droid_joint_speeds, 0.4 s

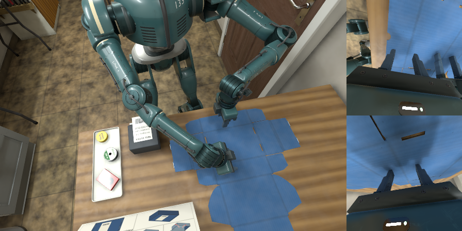R joints 70 -6 -72 30 92 -59 -56, 610 98 818, 9 57 -82, -99 15 -1, 59. L joints 70 37 -79 107 69 -91 -31, 448 128 860, 12 0 -99, 98 -15 11, 46. Torso joints 361. Base. Camera 691 -132 1544, -44 9 -90, 32 94 -6

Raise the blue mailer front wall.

[0.02, 0.18, -0.20, 0.41, 0.06, 0.06, 0.27, 0.46, -0.08, 0.19, -0.02, 0.47, -0.14, 0.00, 0.29, 0.58, -0.002, 0.000, 0.000, 0.000]
